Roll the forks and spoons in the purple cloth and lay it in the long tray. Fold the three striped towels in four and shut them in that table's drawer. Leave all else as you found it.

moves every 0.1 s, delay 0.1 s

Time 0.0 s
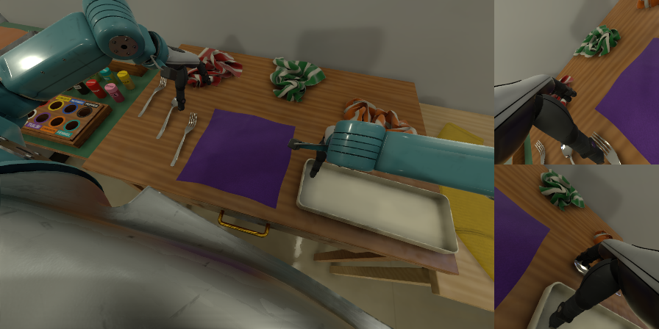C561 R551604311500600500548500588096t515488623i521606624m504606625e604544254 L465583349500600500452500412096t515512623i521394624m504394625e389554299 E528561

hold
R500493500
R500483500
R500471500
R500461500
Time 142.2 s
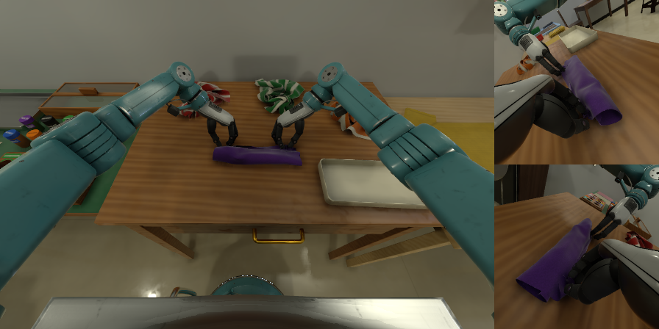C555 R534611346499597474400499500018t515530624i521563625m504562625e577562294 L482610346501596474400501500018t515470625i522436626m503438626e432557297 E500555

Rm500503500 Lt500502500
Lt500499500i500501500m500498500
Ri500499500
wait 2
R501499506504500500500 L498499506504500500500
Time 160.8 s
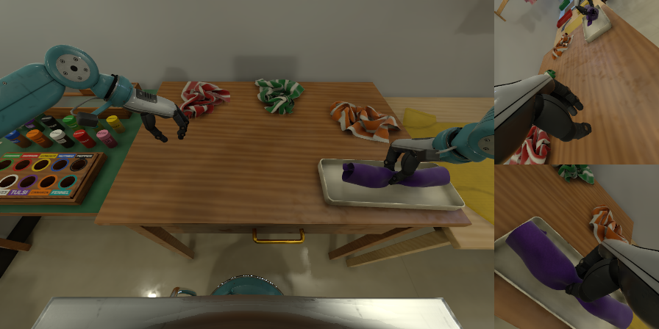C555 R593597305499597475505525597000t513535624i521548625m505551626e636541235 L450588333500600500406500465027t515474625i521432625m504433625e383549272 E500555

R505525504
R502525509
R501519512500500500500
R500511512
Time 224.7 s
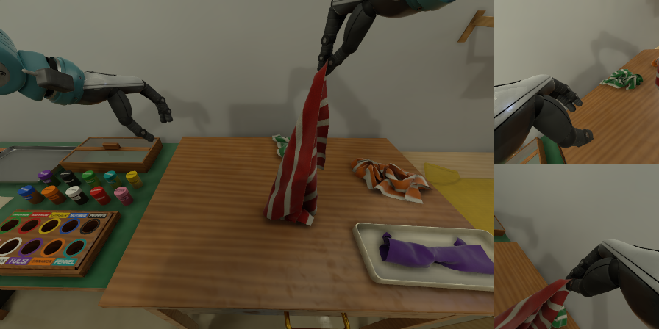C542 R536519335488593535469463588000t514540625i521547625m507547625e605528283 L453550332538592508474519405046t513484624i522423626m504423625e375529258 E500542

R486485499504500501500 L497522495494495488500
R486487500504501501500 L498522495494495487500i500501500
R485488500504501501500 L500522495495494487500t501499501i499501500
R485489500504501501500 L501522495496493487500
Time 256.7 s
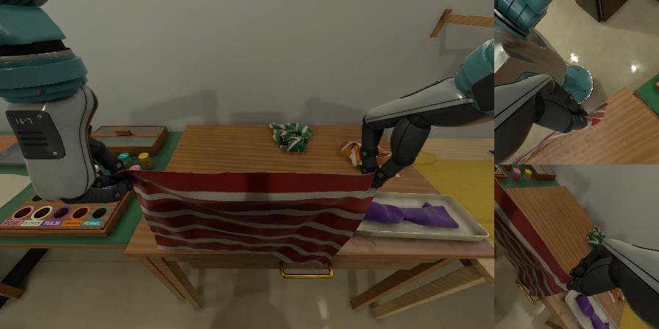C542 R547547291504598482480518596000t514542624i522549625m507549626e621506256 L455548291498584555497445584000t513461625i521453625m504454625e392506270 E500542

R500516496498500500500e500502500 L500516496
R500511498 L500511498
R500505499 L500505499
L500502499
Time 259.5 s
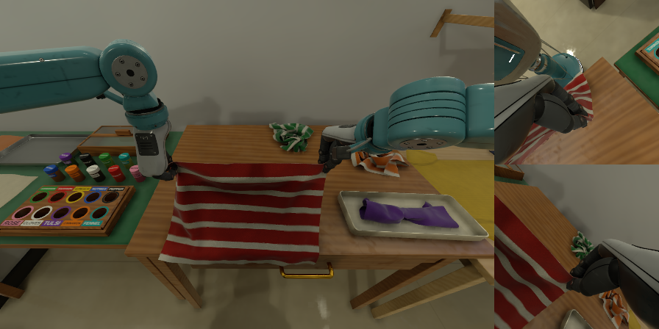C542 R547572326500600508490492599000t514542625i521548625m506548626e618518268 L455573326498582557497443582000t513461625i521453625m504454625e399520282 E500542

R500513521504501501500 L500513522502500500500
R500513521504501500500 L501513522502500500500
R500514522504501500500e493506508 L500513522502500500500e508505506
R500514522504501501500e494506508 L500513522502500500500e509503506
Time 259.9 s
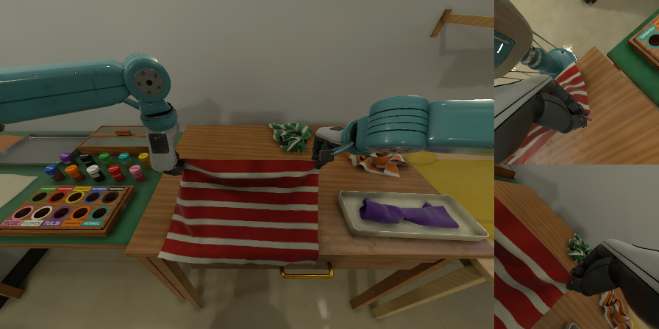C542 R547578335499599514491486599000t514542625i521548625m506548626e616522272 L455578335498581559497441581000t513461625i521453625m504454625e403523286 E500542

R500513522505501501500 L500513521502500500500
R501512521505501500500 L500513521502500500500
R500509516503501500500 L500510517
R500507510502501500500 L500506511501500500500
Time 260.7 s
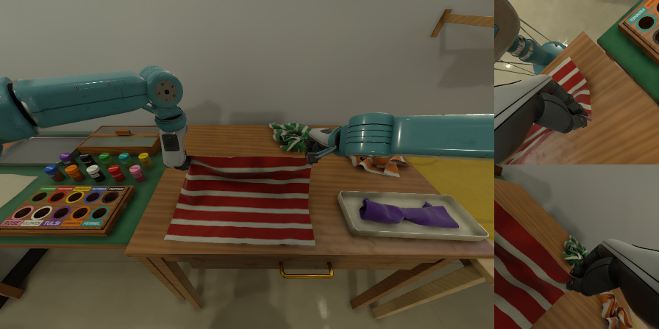C542 R547585346499598520493480598000t514541625i521548625m506548626e612526277 L455585347498579561497438579000t513461625i521453625m504454625e408527290 E500542

hold
hold
hold
L500499500
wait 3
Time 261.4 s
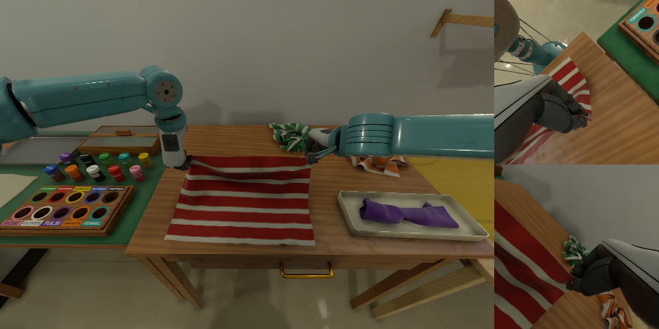C542 R547584346499598520493479598000t514541625i521548625m506548626e612526277 L455585347498579562497438579000t513461625i521453625m504454625e408527290 E500542

B498500500
B488500500
L500500499 B473500501
B461500501
B459500501
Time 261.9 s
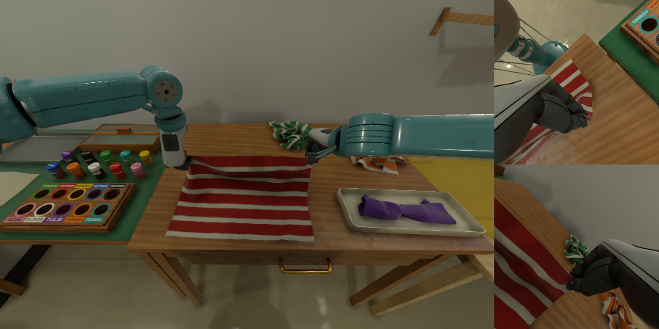C542 R547585346499598520493480598000t514541625i521548625m506548626e612526276 L455585346498579561497439579000t513461625i521453625m504454625e408527288 E500542

B468499501
B484499501
hold
hold
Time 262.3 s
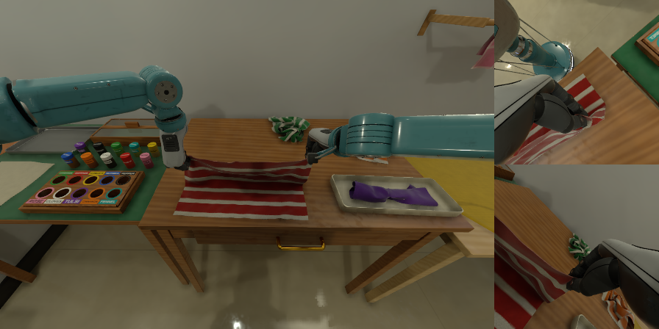C542 R547584347499598521493479598000t514541625i521548625m506548626e612526278 L455584347498579562497438578000t513461625i521453625m504454625e408527290 E500542

hold
hold
hold
hold
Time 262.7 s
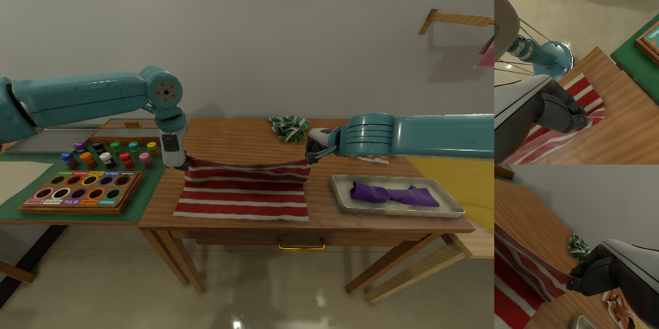C542 R547584346499598521493479598000t514541625i521548625m506548626e612526277 L455585346498579562497438579000t513461625i521453625m504454625e408527290 E500542

hold
R499502495501500500500 L499502497
R498506490503500500500 L498505494501500500500
R497510486505499501500 L496510490
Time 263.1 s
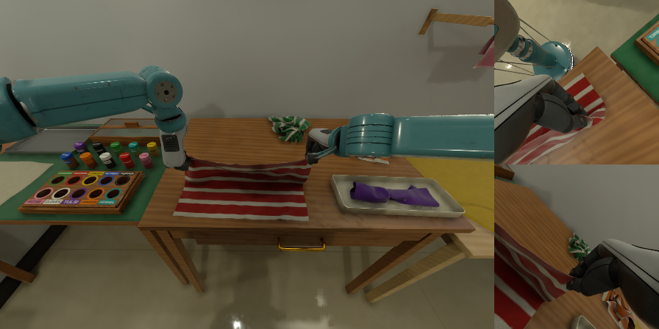C542 R547585346499598521493479598000t514541625i521548625m506548626e612527277 L455585346498579562497438579000t513461625i521453625m504454625e408527289 E500542

R496513482506499501500 L496513488501500500500
R496515480506499501500 L496514487501501500500
R496515481506499500500 L496514487502501500500
R497516482506498500500 L496515487
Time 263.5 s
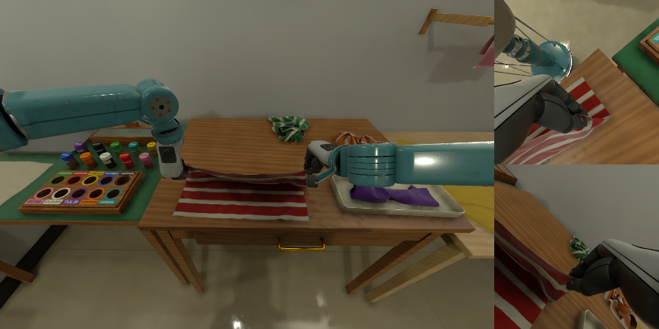C542 R546590339498596529492471595000t514541625i521548625m506548626e615532275 L453590341498578563498437578000t513461625i521453625m504454625e403529287 E500542

R497517483506498501500 L497517486501500500500
R498518484505499501500e504513498 L498518486501500500500
R499519484505499501500e501513499 L498518486502500500500
R498519484505498501500 L498519486
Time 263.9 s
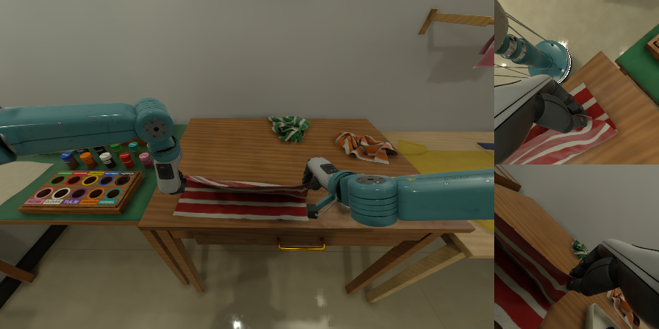C542 R545597332496593537490463593000t514541625i521548625m506548626e617538274 L452597336498576565498435576000t513461625i521453625m504454625e399532285 E500542

R499520485505498500500 L499520486501500500500
R499520487505499500500 L499519488502500500500e497505498
R499521488505499501500 L499519489502500500500
R499522488504499501500 L499520489502500500500
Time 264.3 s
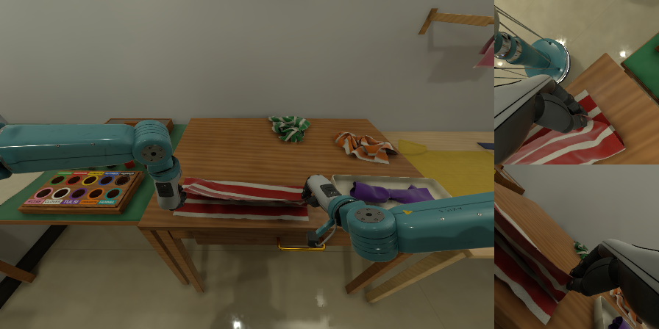C542 R544605326495590543489456589000t514541625i521548625m506548626e617545273 L451605330498574567498433574000t513461625i521453625m504454625e396535284 E500542

R500521489504500501500 L499520490502500500500
R499517492504500500500 L499515493
R499512495503500500500 L500510495501500500500
R500506498
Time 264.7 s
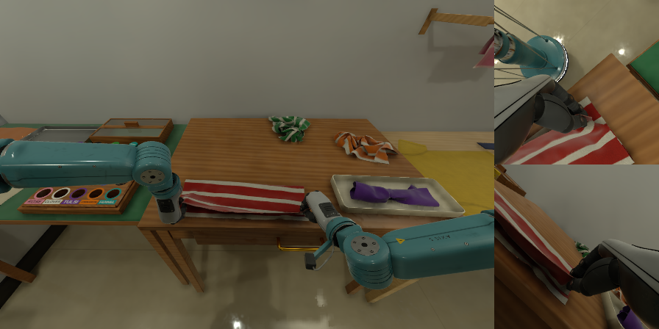C542 R543613322493587549489451586000t514541625i521548625m506548626e616553272 L451612326498572569498431572000t513461625i521453625m504454625e395538283 E500542

hold
hold
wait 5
R500500501t504527487i497483491m499491494 Lt505471487i497517491m501508495
Rt503513494i499495497m498500498e499496502 Lt503485494i499505497m501498498
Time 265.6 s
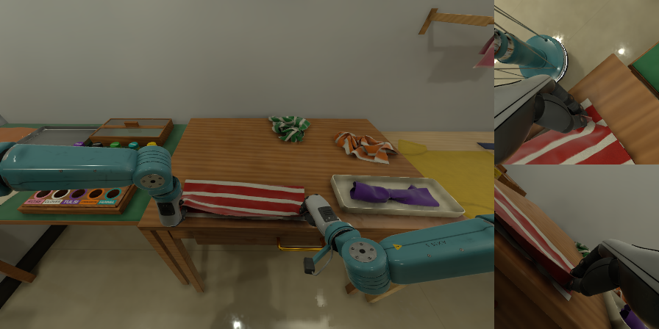C542 R543614321493587549489450586000t514541625i521548625m506548626e616554272 L451613326498572569498431572000t513461625i521453625m504454625e395539283 E500542

R500499500t501496499i500509501m498510500 Lt502502498i500490501m501489500
Rt501490500i500513501m498512500 Lt502508500i500486501m502486500
Rt501489500i499514500m498513500 Lt502510500i499485500m501487500
Ri499509500m499507500 Li499492500m501493500
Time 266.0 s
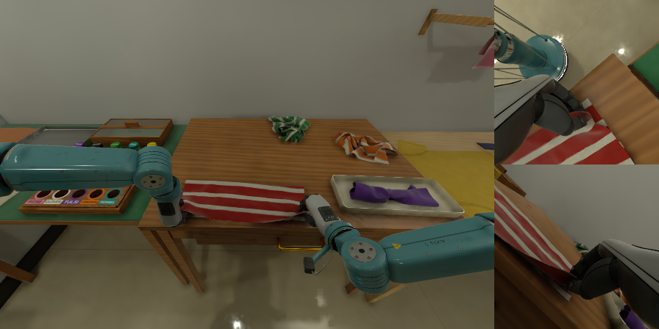C542 R543614322493587550489450586003t515538624i522555625m505556625e616554273 L451614326498572569498431572003t515462623i522444625m504444625e395539283 E500542

Rt500497500i499503500 L499500500t500503501i500498500
hold
Rt500501500i500499500m500499500 L500500500t500499500m500501500
Li500501500
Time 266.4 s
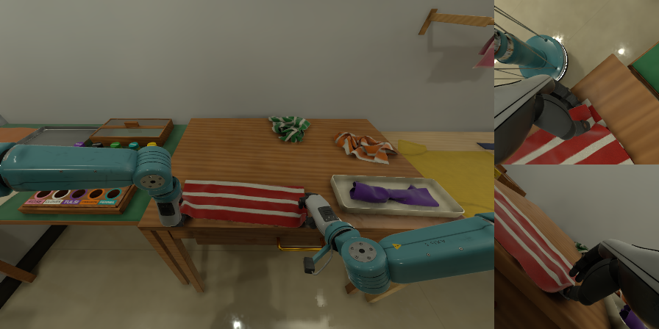C542 R543614321493587550489450586018t515530624i521563625m504563625e616554273 L451614326498572569498431572018t515470625i521437626m505437625e395539283 E500542

R500499500
hold
hold
hold
R501498498499500501500 L500497496
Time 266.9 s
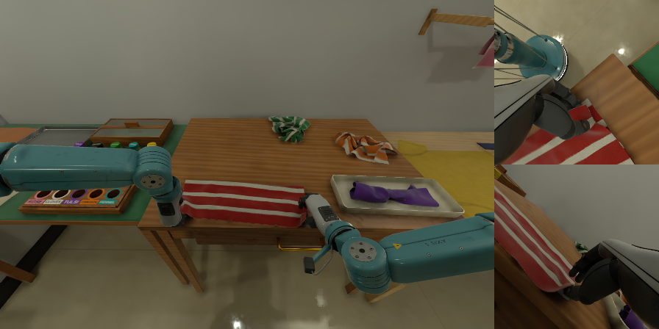C542 R543614321493587550489450586016t515531624i521563625m504562625e616554273 L451614326498572569498431572016t515468624i521438626m505438625e395539283 E500542

R501496495497499501500 L499495492
R502491492493498503500 L498491487
R504486491490498504500 L497488485
R504485491489497505500 L496485486499499500500
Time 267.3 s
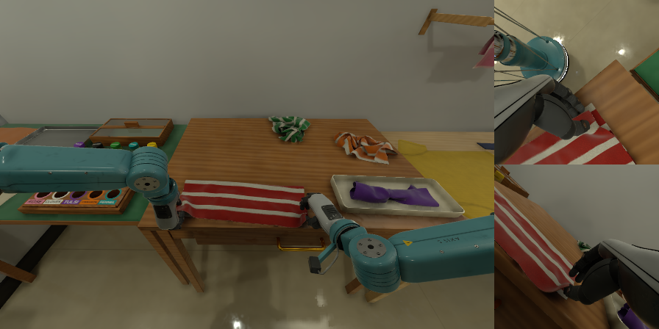C542 R544612319490590543488456589016t515531624i521562625m504562625e618551271 L450611322498572569498431572016t515468624i521438626m505438625e393538281 E500542

R503487491489497506500 L496485488498497500500
R503489492490498507500 L497485491495493500500
R503491492492499508500 L497484492492490499500
R503494492492500508500 L497484494491489498500
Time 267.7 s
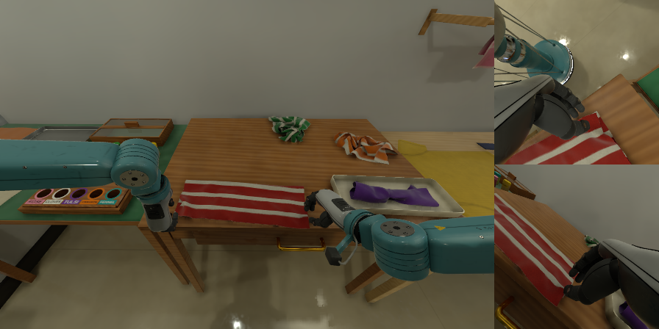C542 R545606315480594529489468594016t515531624i521562625m504562625e624545264 L449605317494575565492434575016t515468624i521438626m505438625e391535279 E500542

R502495493492500508500 L496484495491489498500
R502495495492500508500 L496484497491488498500
R502497495493499507500 L496484498491489499500
R502499496494499506500 L497487499493491499500
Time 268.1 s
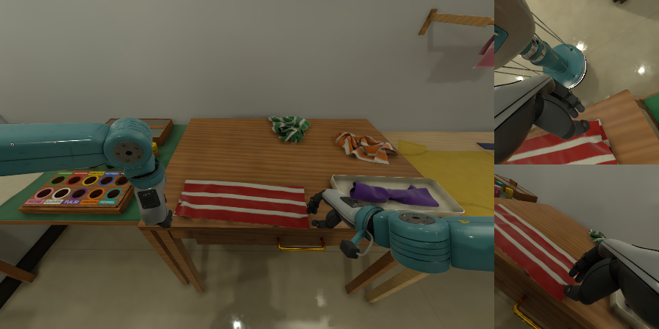C542 R545604311469593518492478597016t515531624i521562625m504562625e628542258 L447598315486584553477445580016t515468624i521438626m505438625e390533278 E500542

R501499498496500504500 L499491500495494499500
R500500499498500502500 L499496500
R500500500
hold
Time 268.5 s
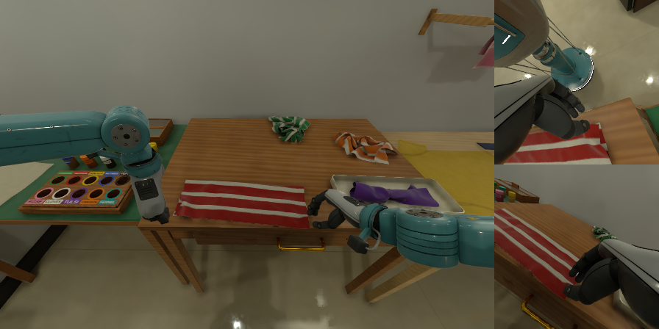C542 R546604310464592514492482598016t515531624i521562625m504562625e630542255 L446595314483587547471450582016t515468624i521438626m505438625e391531278 E500542

hold
R503503497501500501500t500496500i500503500m500504500 L503500504499497499500t500503500i500497500m499497500
R505506493502500502500t500495500i500505500m500505500 L506499508497493498500t500509500i500491500m499491500e507497506
R508510488503499503500 L510498512496489497500t500512500i500489500m500488500
R510513486504499503500 L513498515495486497500
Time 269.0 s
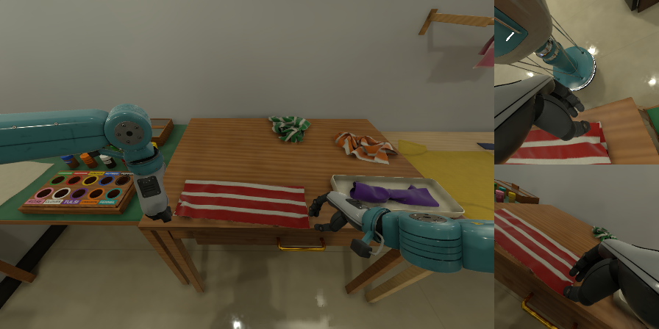C542 R547605309463592515492481598022t515529624i521565625m504565625e631543252 L447595315482588544466452581023t515472624i521434626m504434625e392531280 E500542

R510514486505499504500 L515498516494484496500
R509514487505499504500 L516499516494484496500
R508515489505499504500 L516499517494485495500
R507515490505499504500 L516499517494485495500
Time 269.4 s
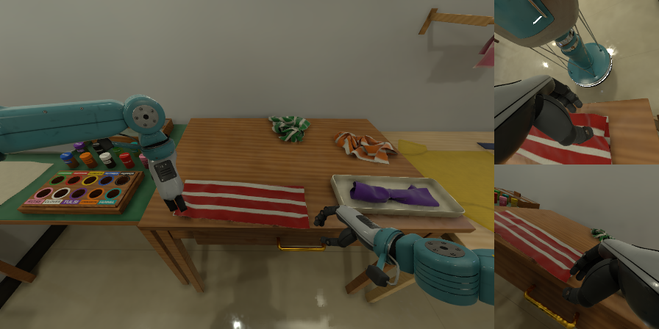C542 R550610303458589520492474596026t515527624i521567625m504567625e634546242 L453594321479592532447461575040t515481624i521426626m504425625e398532284 E500542

R506516493505499504500 L516500516494484496500
R505516496505499504500 L517500516495484496500
R504516498504499503500 L518501516496484495500e515501508
R502515499503500502500 L519501515497484494500e513502507
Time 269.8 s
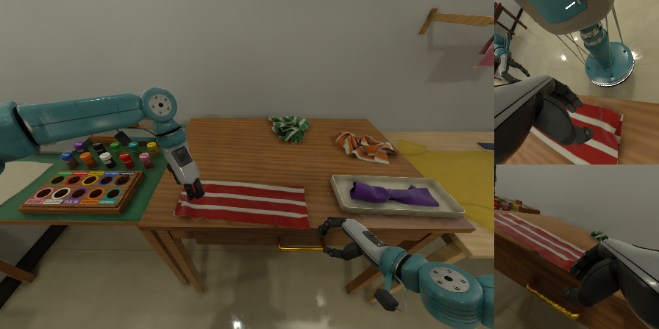C542 R553617301453584526492467594026t515527624i521567625m504567625e635549238 L460594328479596519428471564040t515481624i521426626m504425625e405534289 E500542

R501515500503500501500 L519501514498484494500
R501516501503500501500 L519503514498484494500
R502516502503500501500 L520503514498484494500
R502517501503500501500 L521504514498484495500
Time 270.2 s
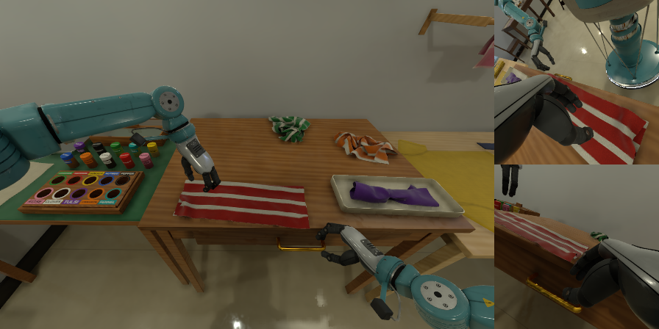C542 R553623301451582530493462592026t515527624i521567625m504567625e634553241 L468595334483598510413480546040t515481624i521426626m504425625e410536292 E500542

R501517501503500501500 L522505515498484495500
R500518502503501501500 L522506515498484494500
R500518504502501501500 L523505515498484494500
R499519505502500501500m500501500 L524506515498484494500e512505504
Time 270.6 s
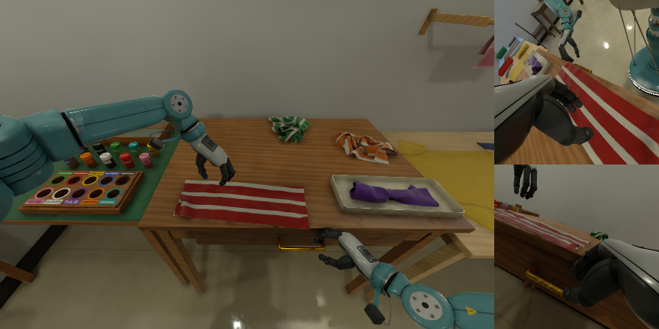C542 R554631301450580534494458590025t515527624i521567625m504566625e632558244 L478597340489599503404489525040t515481624i521426626m504425625e415539294 E500542

R493521509 L525508517499484493500e512505504
R488522512m500503501 L524510517500484494500
R488518513 L519509514500487495500
R490511509m500505501 L513506509500492497500
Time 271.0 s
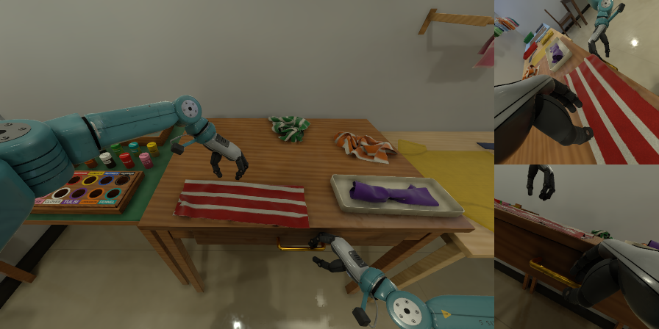C542 R551639304449578536495455589024t515526624i521567625m504564625e628565249 L488600346498600500400498501040t515481624i521426626m504425625e421542296 E500542

R495505506 L507502504501496498500
Rm499506500
hold
hold
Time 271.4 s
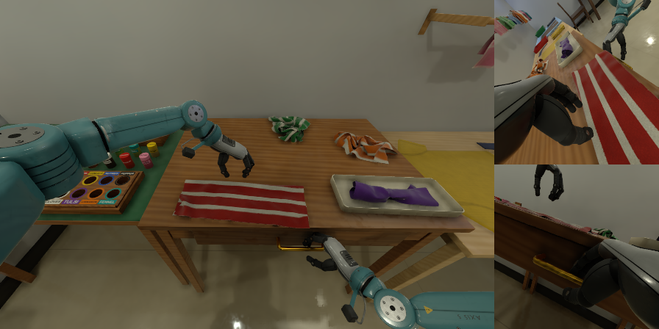C542 R549642305449578537495455589025t515526624i521567625m505565625e625568251 L492601349501600500400501493040t515481624i521426626m504425625e423543296 E500542

Rm499507501
hold
Rm499507501 L500501502
Rm499507501 L500502502
Rm499508501
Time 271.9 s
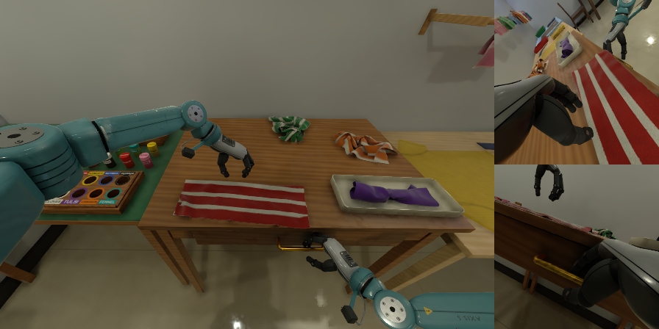C542 R549642305449578537495455589025t515526624i521568625m504566625e625568251 L492601349501600500400501493040t515481624i521426626m504425625e423543296 E500542

Rm499508502
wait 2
R500501506t500504501i500495500m500496500
R500501505m500494499
R500502503t500504500i500495500m500493499
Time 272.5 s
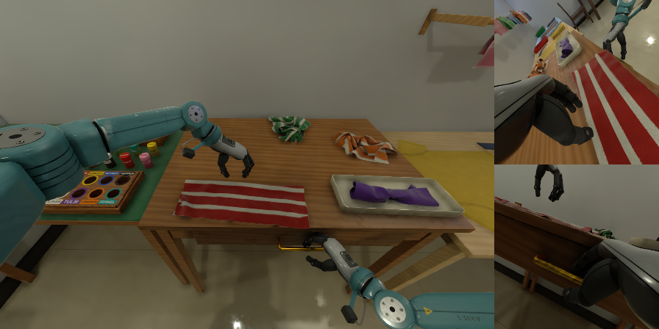C542 R549642305449578537495454589022t515528624i521566626m504565626e625568251 L492601349501600500400501494040t515481624i521426626m504425625e423543296 E500542

R500502501t500506500i500501500m500494500
Rm500495501
Rt500505500m500495500
Rt500505500m500494500
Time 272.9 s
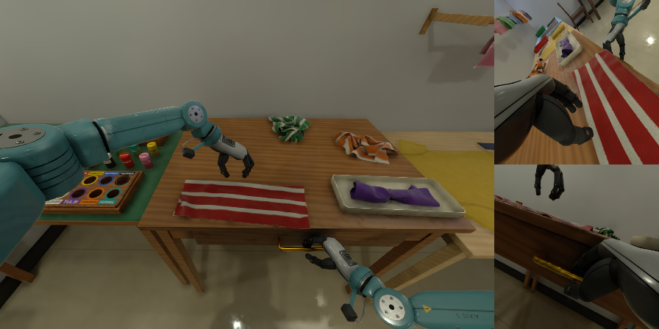C542 R549642305449578536494456589012t515534625i521565626m504557626e625568251 L492602349501600500400501494040t515481624i521426626m504425625e423543296 E500542

Rt500505500m500494500
Rt500505500m500496500
Rt500505500
Rt500504498i500496499m500498498
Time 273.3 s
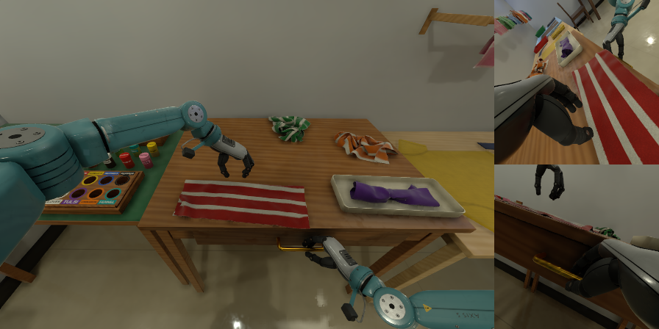C542 R549642305449579535494456590004t515540625i521566626m504552626e626568251 L492602349501600500400501494040t515481624i521426626m504425625e423543296 E500542

Rt501511495i500490497m500495497
Rt502521490i500483495m501490495
R500500499
R500499498t503522489i499484494m501491496
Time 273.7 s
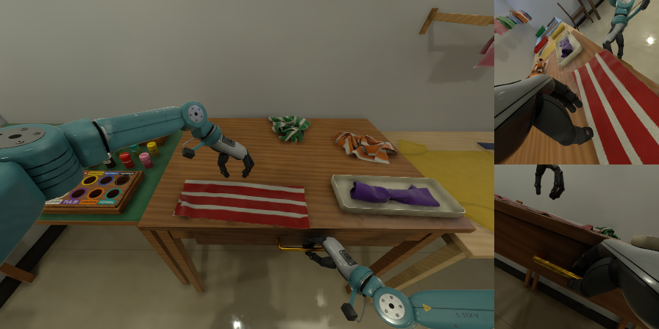C542 R549643305449579535494456590000t516544623i521562625m505549625e625568251 L492602349501600500400501494040t515481624i521426626m504425625e423543296 E500542

R500498494t503524488i498482493m500491495
R500498489e501498498
R500498482e503498495
R500497477t502522489m501493496e504498492
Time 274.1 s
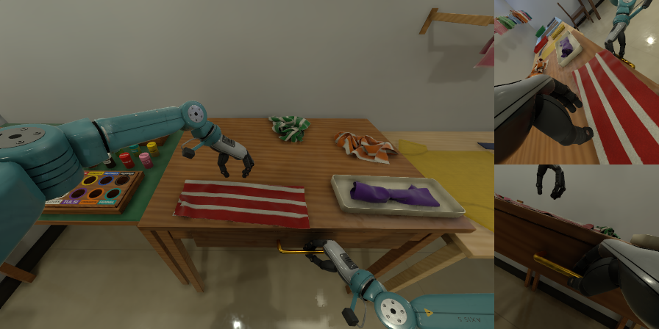C542 R549643302449579535494457590000t516546622i519561625m504547624e625568251 L492602349501600500400501494040t515481624i521426626m504425625e423543296 E500542

R500497474
R500497474
R500497474
R500497474
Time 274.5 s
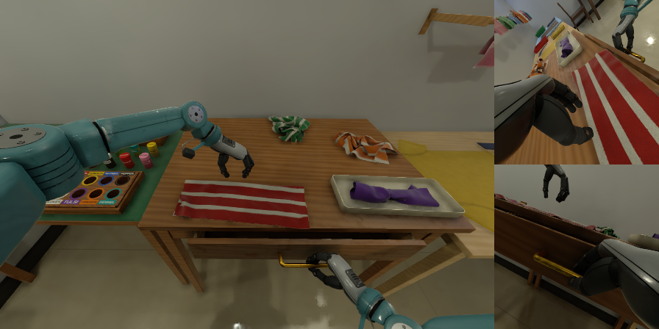C542 R549643292449579535494457590000t516547622i519561625m504547624e627568248 L492602349501600500400501494040t515481624i521426626m504425625e423543296 E500542

R500497474
R500497474
R500496474
R500496474t501521489m501493497
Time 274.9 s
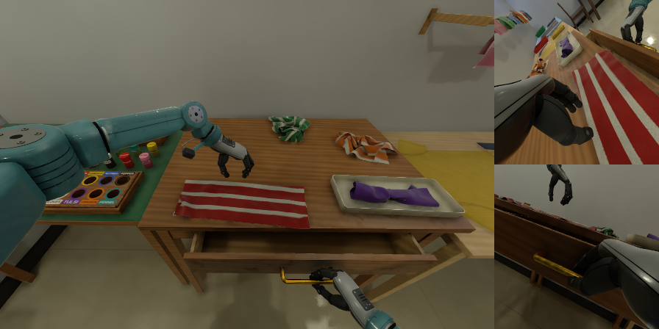C542 R548643282449579535494457590000t516547622i519561625m504547624e628569244 L492602349501600500400501494040t515481624i521426626m504425625e423544296 E500542

R500497475
R500497474
R500496474
R500496474
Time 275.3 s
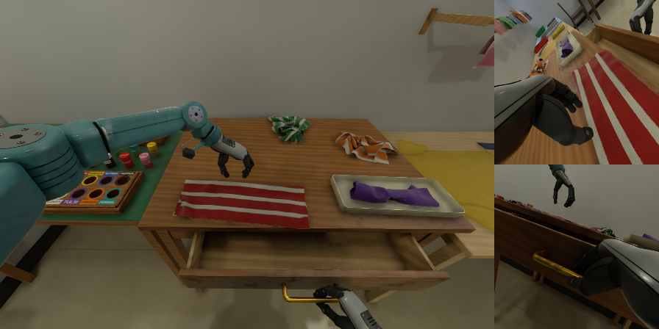C542 R548644272449579535494457590000t516547622i519560625m505548625e628570240 L492602349501600500400501494040t515481624i521426626m504425625e423544296 E500542

R500496475e502502486
R500496474e503502483
R500496474
R500496475t500521489i501483493m500492495
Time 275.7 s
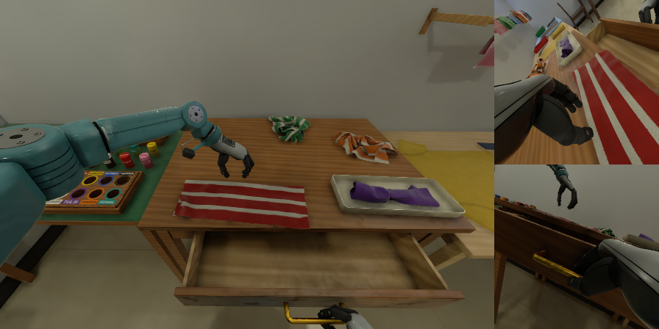C542 R548643261449579535494457590000t516547622i519560625m505548625e629571235 L492602349501600500400501493040t515481624i521426626m504425625e423543296 E500542

R500496480
R500496486
R499496493
Rt498522489i499486494
